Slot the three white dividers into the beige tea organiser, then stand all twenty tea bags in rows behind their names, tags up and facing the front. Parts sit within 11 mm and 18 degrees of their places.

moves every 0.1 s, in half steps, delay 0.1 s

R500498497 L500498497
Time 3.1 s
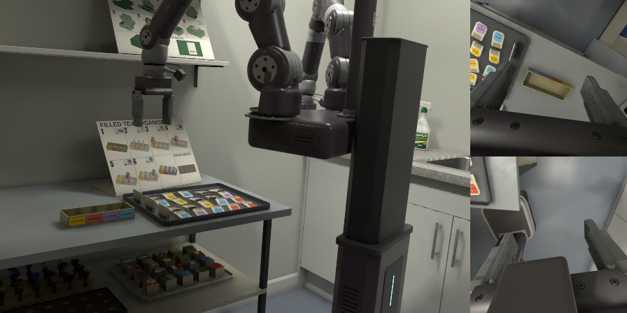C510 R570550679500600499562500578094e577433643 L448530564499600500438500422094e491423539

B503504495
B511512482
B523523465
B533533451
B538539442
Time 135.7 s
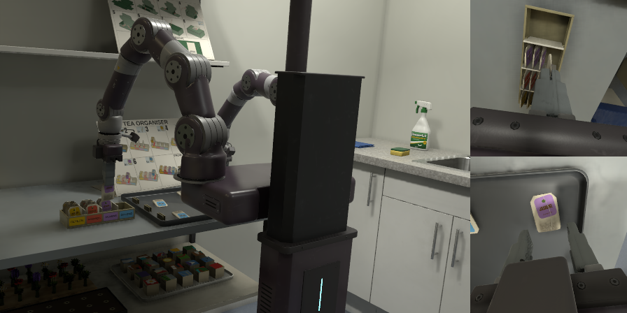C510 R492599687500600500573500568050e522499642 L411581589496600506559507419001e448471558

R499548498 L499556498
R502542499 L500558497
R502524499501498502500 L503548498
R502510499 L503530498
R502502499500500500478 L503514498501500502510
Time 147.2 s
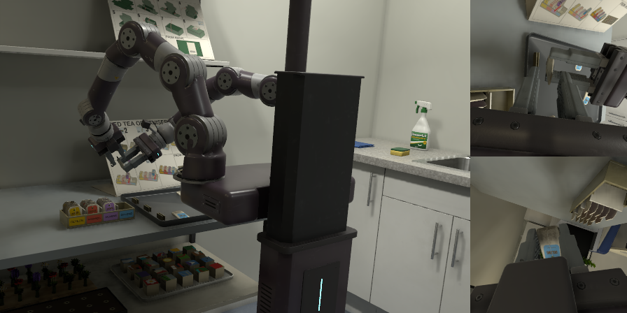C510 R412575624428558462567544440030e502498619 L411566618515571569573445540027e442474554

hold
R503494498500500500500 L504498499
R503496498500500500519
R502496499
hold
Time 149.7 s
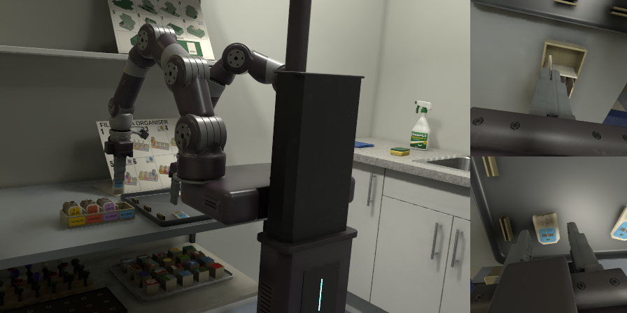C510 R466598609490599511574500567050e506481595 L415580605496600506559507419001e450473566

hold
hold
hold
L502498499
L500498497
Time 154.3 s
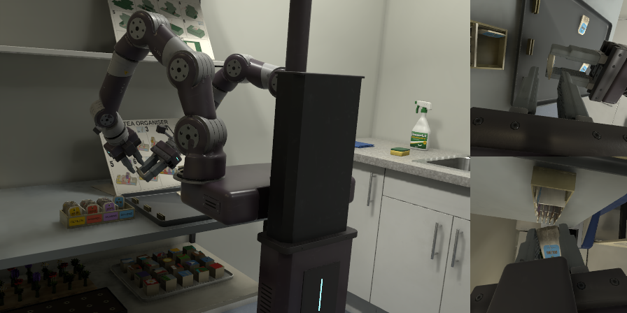C510 R433579609436564457571526434030e508488614 L429569602527576559565440547027e448468549

L506510515504502502472
L504506509
hold
hold
R500496497498498501518
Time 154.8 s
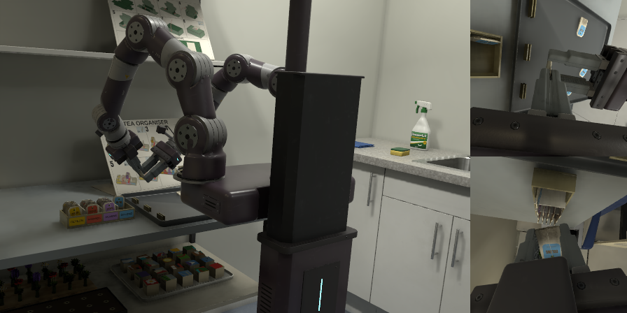C510 R433580609436564457571526434032e508488614 L430571605527575560566440545001e447470551

hold
hold
hold
R506496501 L503496498
R517488507502500499500 L498486490498504504500
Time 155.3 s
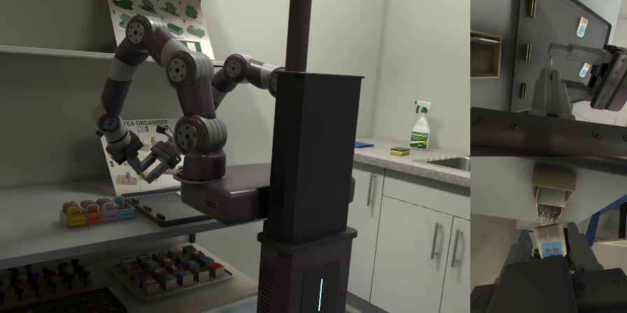C510 R433579609436564456571526434050e508488614 L430571605527575560567440545001e447470551

R531482517505496497500 L493478483497512510500
R556482527518484490500 L491476480493534522500
R581488536529470482500 L487482482489556532500
R600502542537460476500 L484492487484572540500
R610514545539454472500 L483500493484578543500
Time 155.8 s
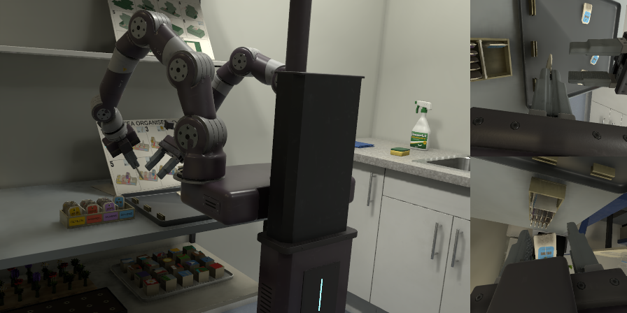C510 R444576614446572458579528446050e513481615 L428567602528581551583453530001e449467550

R615526546538452471500 L481506497484582543500
R617532545537452472500 L479510498484582543500
R616540543533452474500 L478514500485582542500
R612546539532450475500 L480518502485582542500
R606554536530446477500 L479526505485582542500
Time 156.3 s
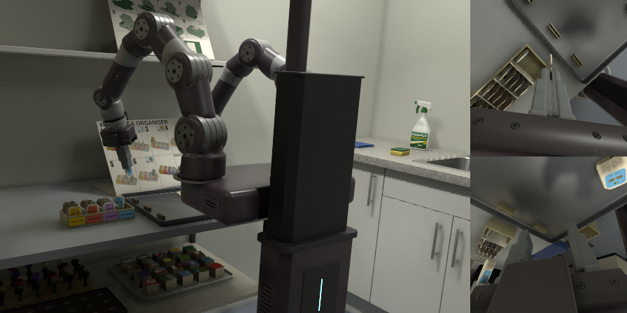C510 R472583625480593469598518491050e519476616 L422569601519596520593489466001e451467557

R594560530528444478500 L479534505489576540500
R568556521523456484500 L485542506492556530500
R541546510515470490500 L491542504497534519500
R519526503 L497526502497516510500
R509510499503496498500 L500510500
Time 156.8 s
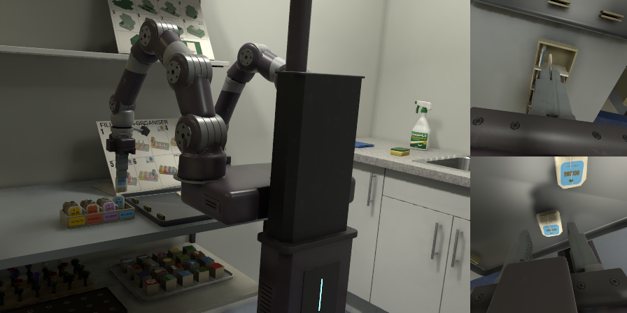C510 R493597631504599485594501533050e518479618 L417579603497600507560507421001e452471564

L502500499501500502500
R502498499
hold
hold
hold
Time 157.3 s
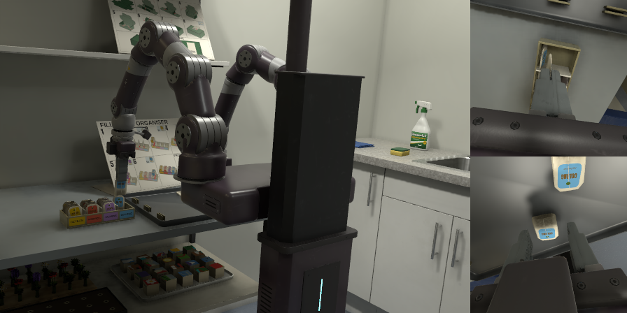C510 R493598631505599486594500534050e517480618 L417580603495600507558508419001e452472564

hold
R502500499
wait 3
R499508496 L500510497
R497520492501500502500 L500524497
R498538490501502502500 L500544497500498500500
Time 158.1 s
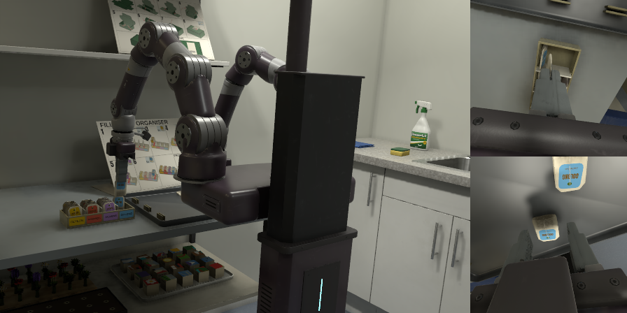C510 R493599631505599486594500534050e517481619 L417581603495600507558508419001e451472565

R499548488 L500556497
R502542489 L500558497
R503526493501500502500 L502548499
R502510496 L503530498
R503502498501500502477 L503514498500500500510
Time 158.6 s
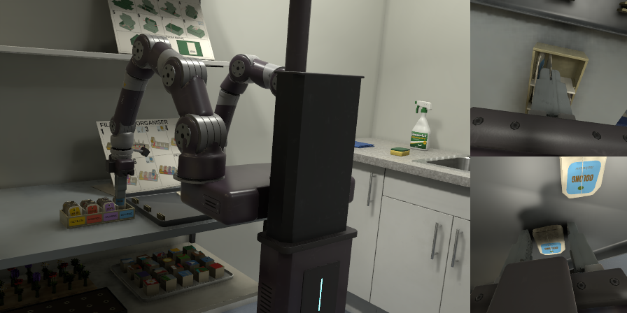C510 R493609629505599487594500534050e512488620 L416595602496600506559508420001e447480569

L502502499500500500507
hold
hold
R500496500
R499480498500502500500 L502496499
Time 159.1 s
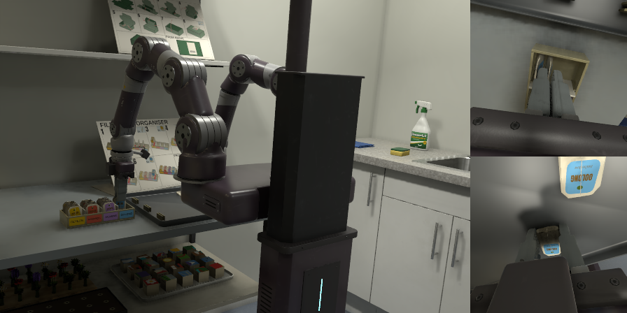C510 R493609629504599487594500534030e512488620 L416596602496600506559508420006e446481570

R496460498498504501500 L502488499
R484444494491518504500 L504462499500496497500
R468434493483532507500 L507438500501488494536
R450432491476544512500 L514432500505464482500
R437436490473552517500 L523440501508440470500
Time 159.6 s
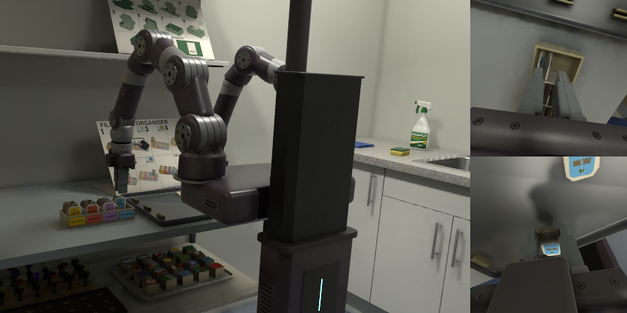C510 R488597628498598480598506518029e516481618 L417588602498600507565506424033e448477568

R422440489471554521500 L529446507511424463500
R414444489469552522500 L537450511513418459500
R410448490468552525500 L542450512515418455500
R409454488470552526500 L546452514515418455500
R413462488469550529500 L547454518515418455500
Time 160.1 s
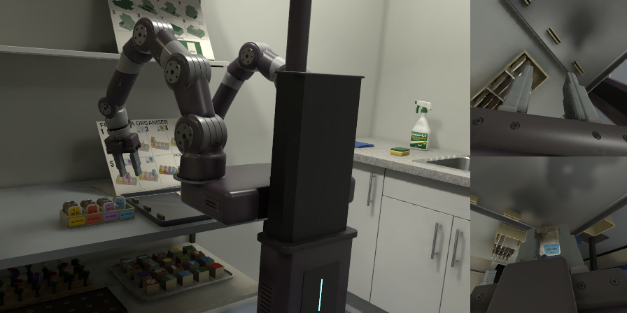C510 R466583626467587464592522468029e519478619 L426574604522594525597482481042e449470560

R419470489469548529500 L547460521517418454500
R429480489470544526500 L548470527517422451500
R440492488474536523500 L547480533517430451500
R460500491484522516500 L544498535512454462500
R478502493491510509500 L536510534508478477500
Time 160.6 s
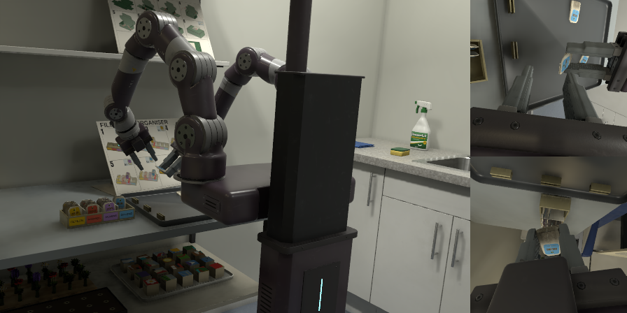C510 R448578623438570463570526433029e517482619 L437567610531579553577447534042e452467553

L522510521504492488500
hold
L504500499
hold
hold
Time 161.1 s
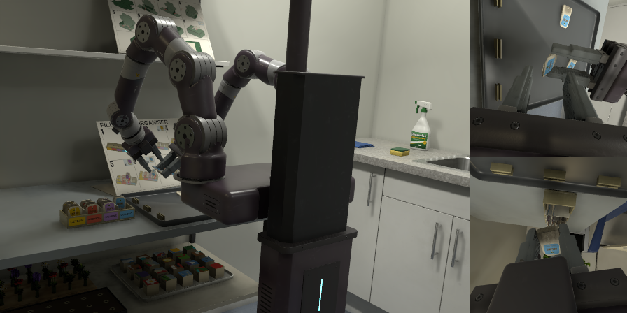C510 R445578622434566464566526429029e516484619 L441569615534574559567437540042e452469556

hold
L503500508502500503500
L504502517503500505500
L507506520
L507508517502500503460
L507506510501500502460
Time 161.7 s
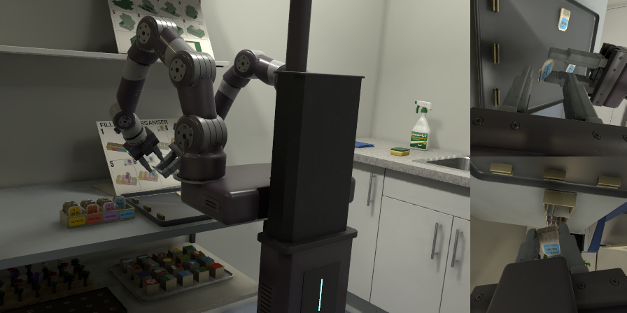C510 R445578622434566464566526429029e516484619 L442569617533573560568438539042e452470557

L504500502501500502462
hold
R500498497500500500520
hold
hold
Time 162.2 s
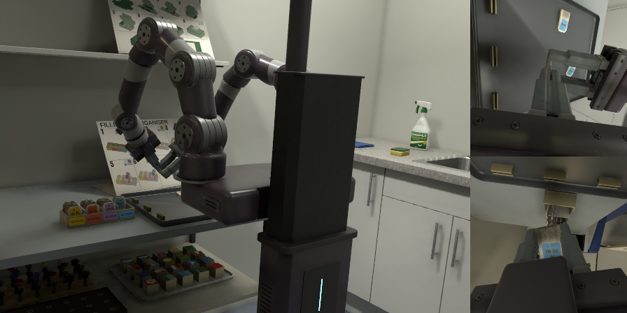C510 R445579622434566464566527429041e516484619 L442570619532573560569439538001e452470558

hold
R506496501 L500496497
R513490508503498500500 L495488489500502503500
R523482518507494500500 L489480481497510507500
R534482538521478495500 L482480471493530522500
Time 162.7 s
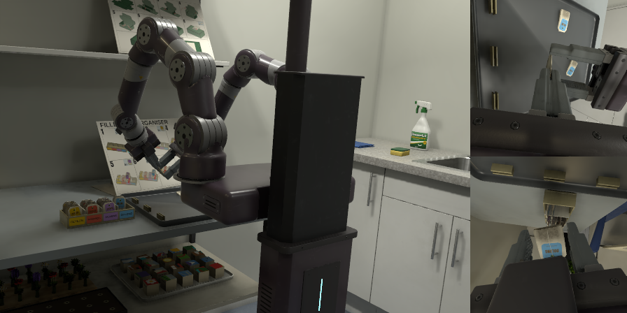C510 R446578623435566464566527430050e517483619 L442570618532574560570439538001e452470557

R540488557535460490500 L475484464490550534500
R538502576546446485500 L469492463487566544500
R533518589551438482500 L466502465486576546500
R527532598555436481500 L462508466484580548500
R525540605557436480500 L459512465484582548500
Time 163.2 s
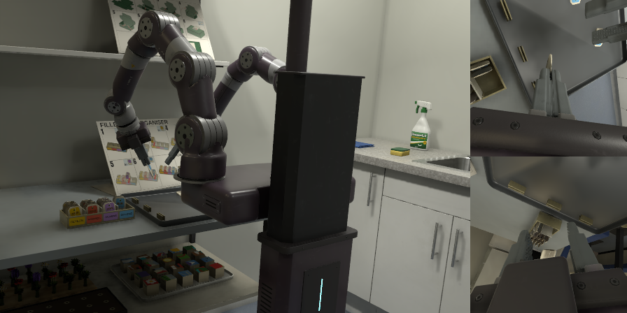C510 R455577639455582466588535469050e519482624 L435567610530587539594466503001e453466556

R521546603557434480500 L460516467484582548500
R517550598556434478500 L459520470485582545500
R512556587557438480500 L460530474485580545500
R506558574555442481500 L462538478487574541500
R501550553541456486500 L473542482489554530500
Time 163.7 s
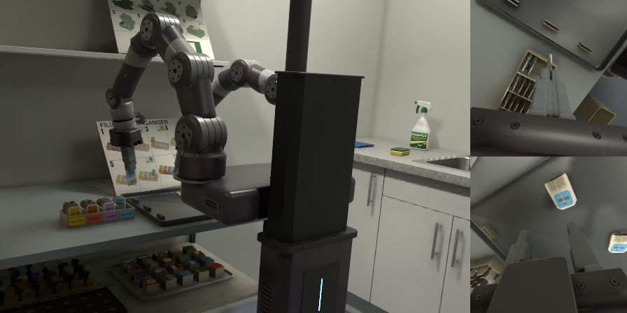C510 R460588662483598489593520531050e511492630 L425571603512598514583498444001e454467559

R501540533528472491500 L482540488494532519500
R501522516515486497500 L494526495497514510500
R501508504
hold
hold
